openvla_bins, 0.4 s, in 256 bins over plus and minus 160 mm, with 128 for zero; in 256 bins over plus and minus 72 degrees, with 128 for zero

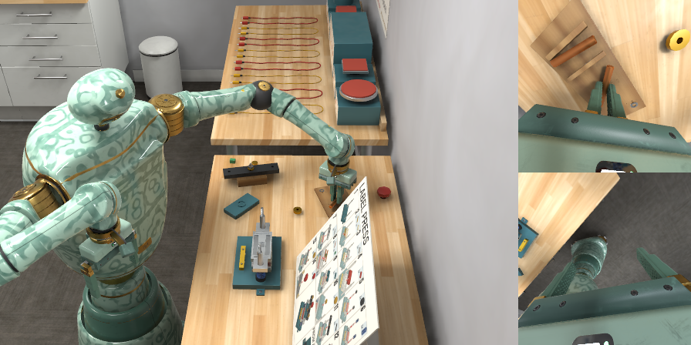R -315 223 1374, 3 79 61, -55 52 -65, 110. L 251 83 2037, 3 79 61, -82 -32 46, 11. Base. Camera 2147, -3 -79 -61

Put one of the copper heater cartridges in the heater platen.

128 128 128 128 128 128 255 112 106 89 129 156 149 1 128 128 128
